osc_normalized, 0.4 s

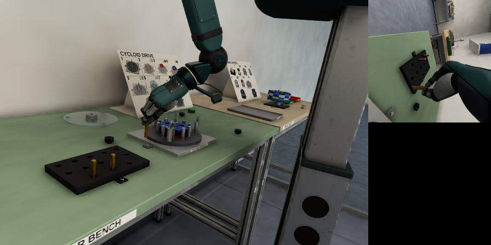R 350 245 107, 56 -9 -82, 19 98 2, 0, tips 15 38 124, 16 58 125, 7 44 63. Base. Camera 16 809 297, 36 -89 -27, -91 -41 12

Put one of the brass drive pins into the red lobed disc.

[0.090, -0.590, 0.095, -0.004, 0.001, -0.382, 1.00, 0.000, 0.000, 0.000, 0.000, 0.000, 0.000, 0.000, 0.007, -0.002, 0.000, 0.000, 0.000]
